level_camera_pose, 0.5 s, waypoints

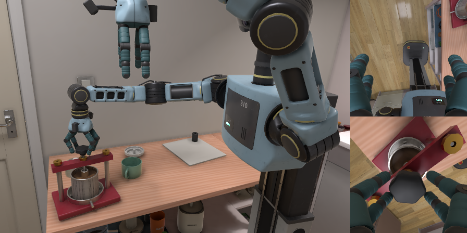R -338 452 889, 0 100 0, 99 0 -13, 51, tips 18 -34 131, 19 34 131, -19 33 131, -19 -33 131. L -86 76 542, 0 100 0, -24 0 97, 112, tips 19 66 131, 19 -66 131, -19 -66 131, -19 66 131. Base. Camera 1490, 2 32 95, 100 -5 0
R415613472500600500599500487051t500500500i500500500m500500500r500500500 L478519385500600500476500597112t500500500i500500500m500500500r500500500 B500500500

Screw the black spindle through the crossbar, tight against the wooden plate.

R415613472500600500591500459034t500508500i500492500m500492500r500508500
